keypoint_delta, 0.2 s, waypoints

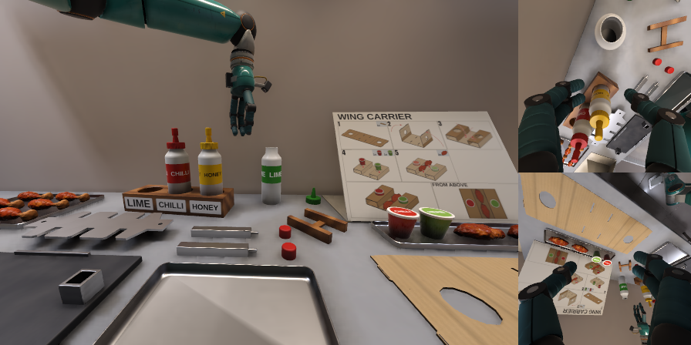R 417 -62 79, -23 89 39, -87 0 -49, 82, tips 0 -50 145, 12 49 147, -12 49 147. L -43 -25 475, 0 100 -1, 41 -1 -91, 57, tips 0 37 145, 12 -37 147, -12 -36 146. Base. Head 37 11. Camera 190, 0 19 98, 100 0 0

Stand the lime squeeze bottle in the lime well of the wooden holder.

R500501500504501502496500498t500500500i500500500m500500500 L543507512503500498497500506t500501500i500500500m500499500 B500500500
